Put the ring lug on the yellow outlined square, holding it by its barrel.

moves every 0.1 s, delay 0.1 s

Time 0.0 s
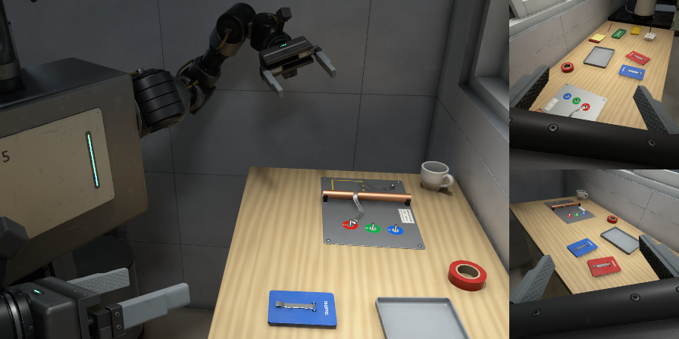C527 R474586349572523565568464437110e382607278 L528574489537529412408525470110e459601559

hold
L503501500500498502500
L508503501500494505500
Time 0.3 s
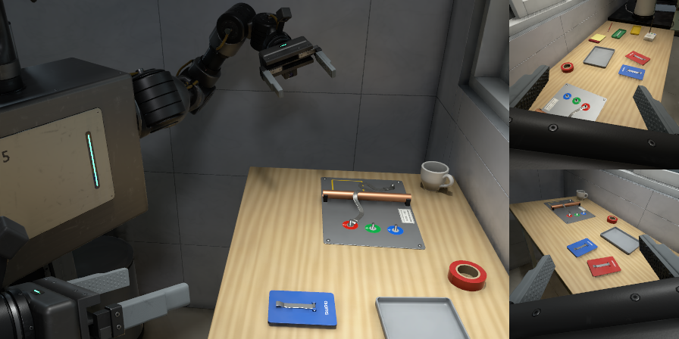C527 R474586349572523565568464437110e382607278 L528574489537529412408525470110e459601559

L515506501500489508500
L520509501501486510500
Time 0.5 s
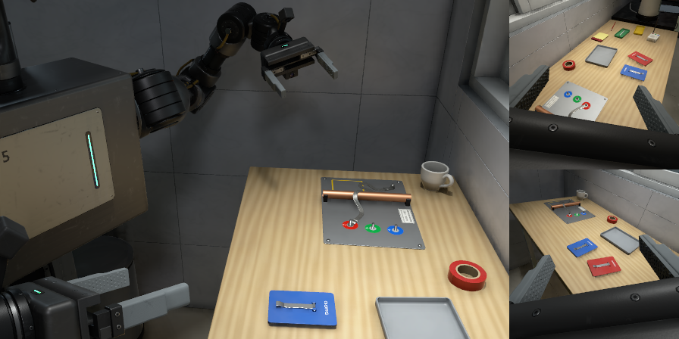C527 R474586349572523565568464437110e382607278 L530575489540530414409522465110e459601559

L524511501502484512500
L525512501502483513490
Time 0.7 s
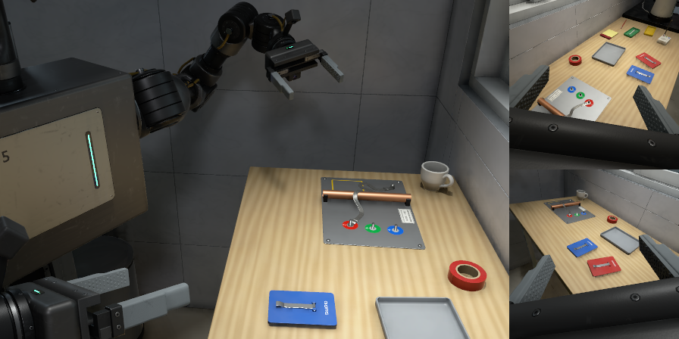C527 R474586349572523565568464437110e382607278 L534577489546534418411516457110e460600559

L525513500502483513500
L524513500502483513493
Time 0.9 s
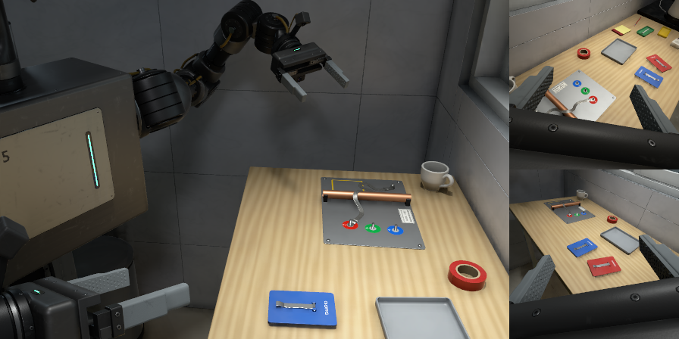C527 R474586349572523565568464437110e382607278 L539579489551539424415508447100e462597560

L523514499503483513500
L522514499503483512492e515471502
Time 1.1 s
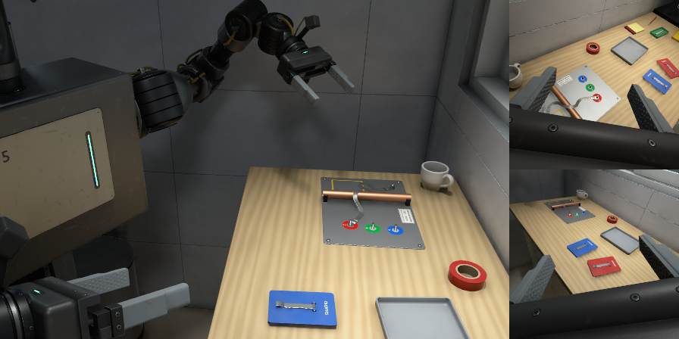C527 R474586349572523565568464437110e382607278 L544582489556545430421502438093e464593560

L521515498504483512500e515470501
L519515498504482512493e515463501
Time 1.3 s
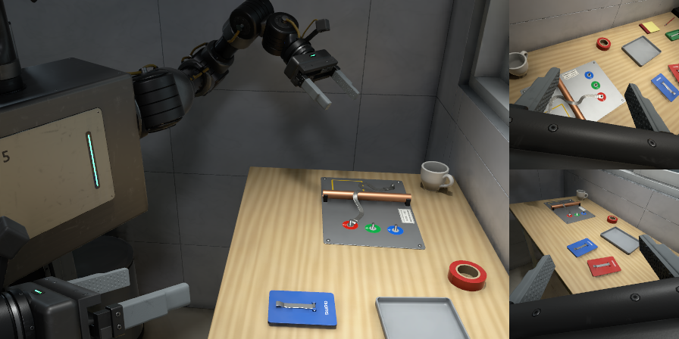C527 R474586349572523565569464437110e382607278 L548585489559551438429497430085e467589560

L518515497504482511500e518464499
L517516496505482511493e520459497
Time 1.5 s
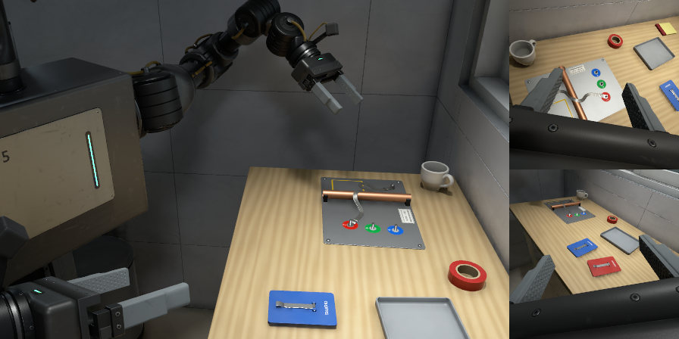C527 R474586349572523565568464437110e382607278 L552588488561558447438494422078e470582560

L516515496505482510500e524459493
L514517495505482510492e525456490
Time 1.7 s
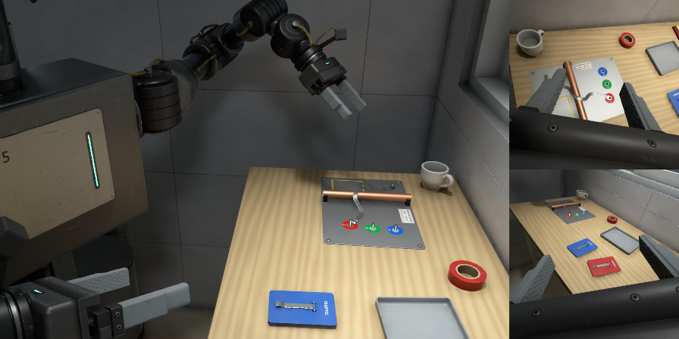C527 R474586349572523565568464437110e382607278 L555591487563564456448492415071e474575560

L512517494505482510500e530459486
L511517493505482509493e534460481
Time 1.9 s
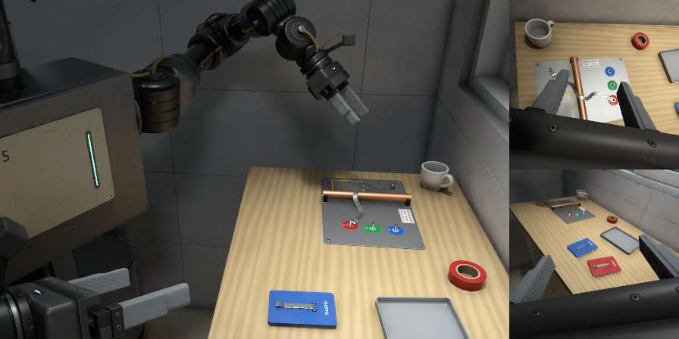C527 R474586349572523565568464437110e382607278 L558594487563569465459492409063e479566558

L509517493505482508500e537465478
L507517493505482508500e540470474
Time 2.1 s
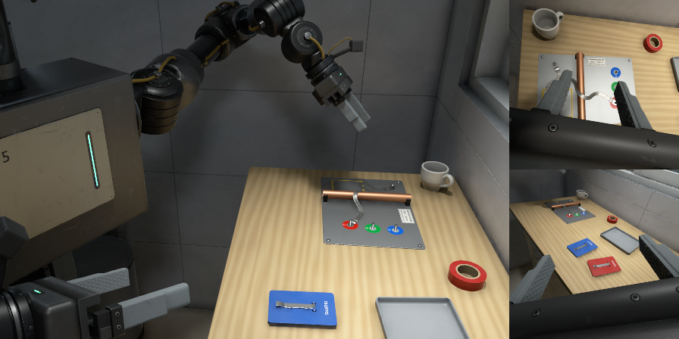C527 R474586349572523565568464437110e382607278 L560597485562574475471493405056e485558554

L505516492505483507492e544482473
L503515493504485506500e540489473
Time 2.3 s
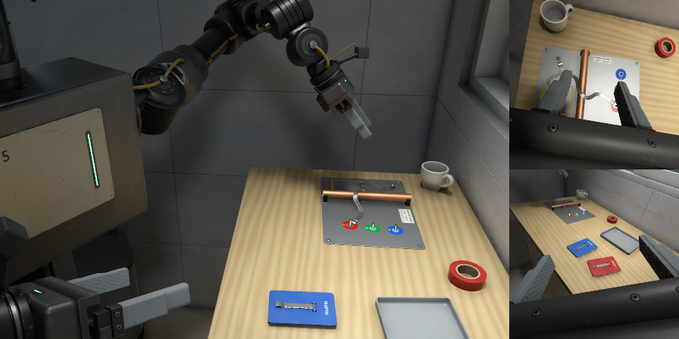C527 R474586349572523565568464437110e382607278 L561600484561578485483495402049e493552550

L502514494504487504500e530482474
L502513495504487504493e521465471
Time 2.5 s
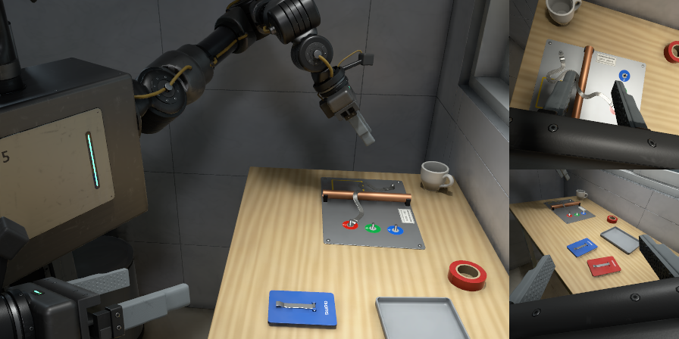C527 R474586349572523565568464437110e382607278 L562603482559581493493497400048e501550544

L500513493504486504500e518450462
L500514490504484504492e518442452
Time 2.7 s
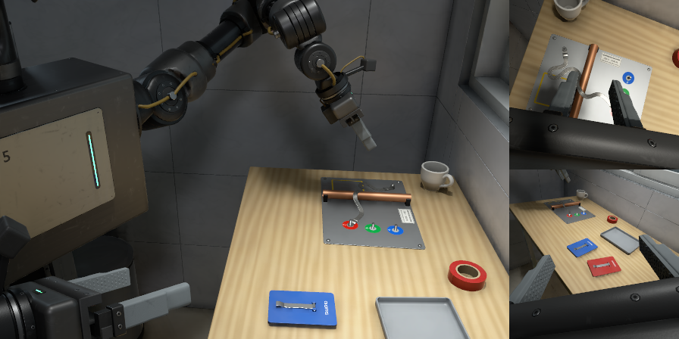C527 R474586349572523565569464437110e382607278 L562606482557582500501499400041e505545540

L498516488504483503500e518440439
L497519488504481503497e521448430
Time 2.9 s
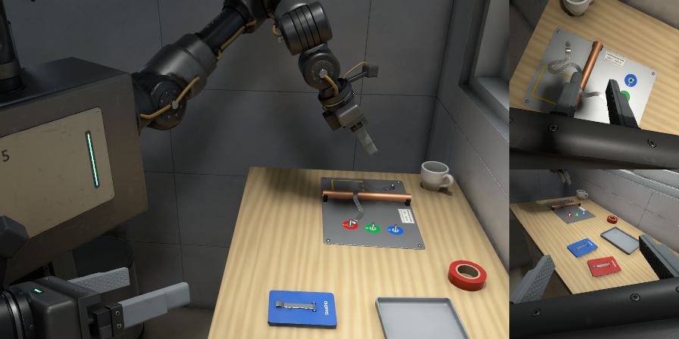C527 R474586349572523565568464437110e382607278 L562608480555583509512502401033e508533531

L495519487503480503500e524464429
L494520487502479502500
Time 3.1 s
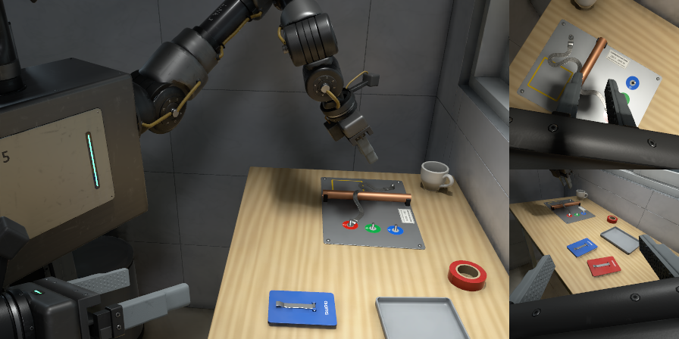C527 R474586349572523565568464437110e382607278 L562612477552584518525505403030e512523517

L493520487502479501500
L493520488502479499500
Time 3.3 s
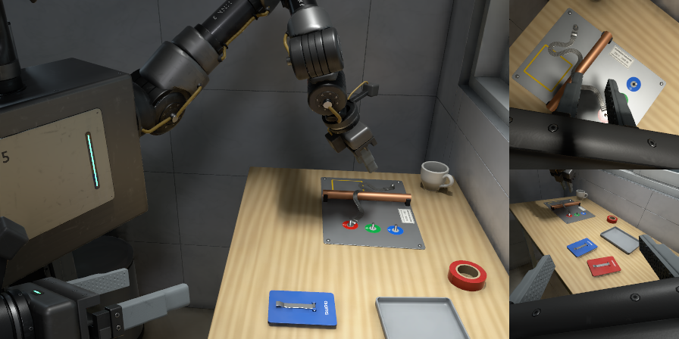C527 R474586349572523565568464437110e382607278 L560616474548584526538507408030e517518504

L492520487501479498500
L491520487499479497500e522513457
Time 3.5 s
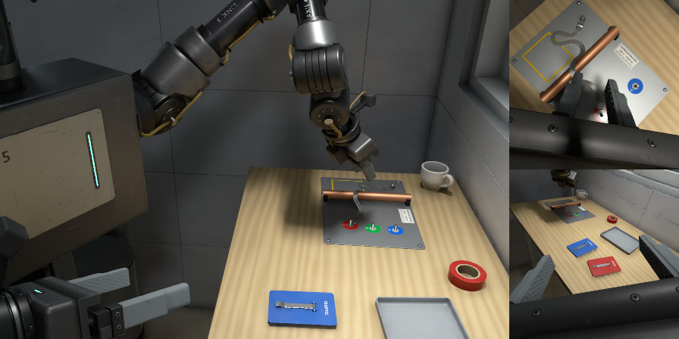C527 R474586349572523565568464437110e382607278 L559620472544583534551508414030e522517491

L491519488498480497500e519517465
L492519489498480496500e517516469
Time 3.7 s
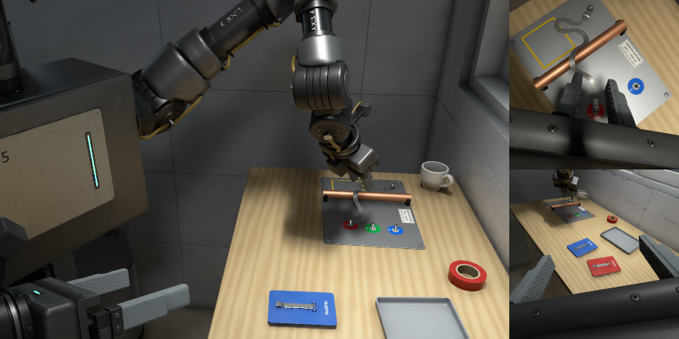C527 R474586349572523565568464437110e382607278 L557624469541583539562506422030e526518481

L493516491498483496500
L494513492497487496500
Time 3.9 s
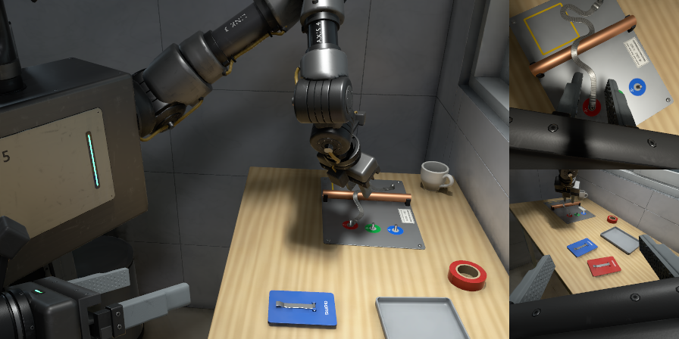C527 R474586349572523565568464437110e382607278 L556626468538582542570504428030e529522475

L496507496498492498500
L498503499
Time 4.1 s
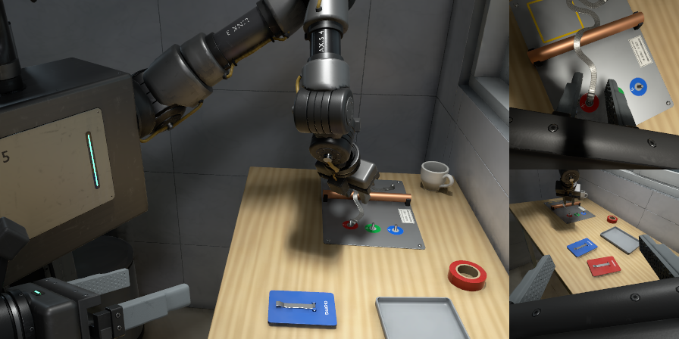C527 R474586349572523565568464437110e382607278 L555629466536582545577501436030e531524471

hold
hold
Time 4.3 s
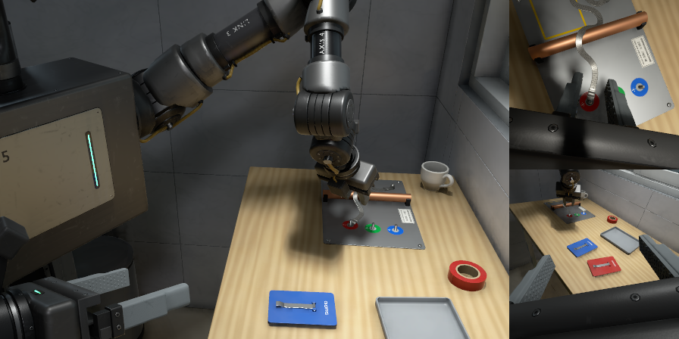C527 R474586349572523565569464437110e382607278 L555630466535582545579500438030e531524470

hold
L501507498500501500500
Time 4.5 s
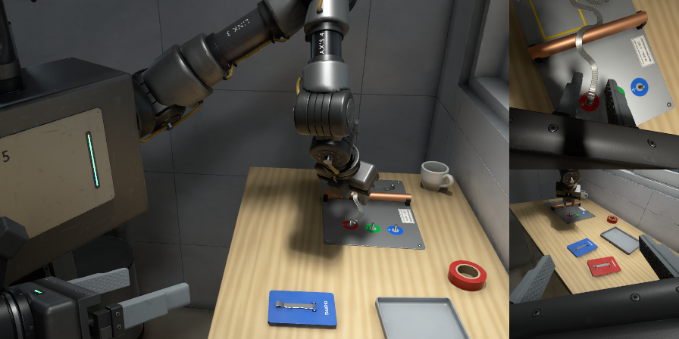C527 R474586349572523565569464437110e382607278 L555630466535582545578500438030e531524470

L501515497500502500500
L501521496500503500500
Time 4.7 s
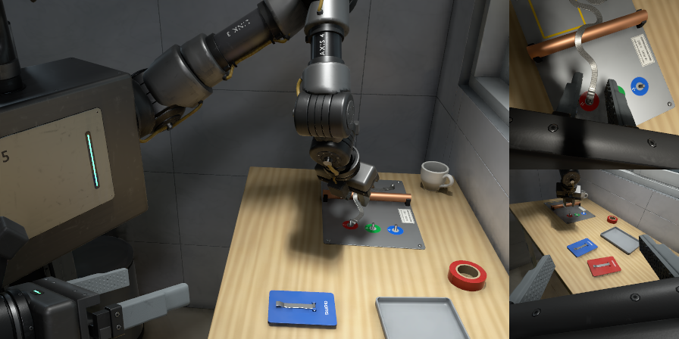C527 R474586349572523565568464437110e382607278 L555631465536582545578500437030e532525470

L501521497500503500500
L501518498
